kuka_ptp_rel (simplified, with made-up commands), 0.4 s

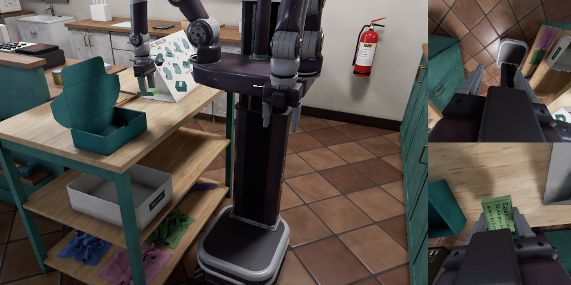R joints 83 32 12 131 0 10 2, 91 -453 108, -1 6 -100, -100 -8 0, 55. L joints 3 27 -4 129 -1 35 -3, 360 208 200, -11 0 -99, 0 -100 0, 70. Torso joints 826. Base. Camera 1185 407 602, -78 -39 -49, -44 90 0

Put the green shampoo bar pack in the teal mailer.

R: PTP_REL {A1 -18.15, A2 -1.12, A3 -0.33, A4 2.11, A5 6.79, A6 -2.09, A7 12.40}
R: GRIP(45.7)
L: PTP_REL {A1 0.01, A2 -0.04, A3 0.00, A4 0.05, A5 0.00, A6 -0.03, A7 -0.02}
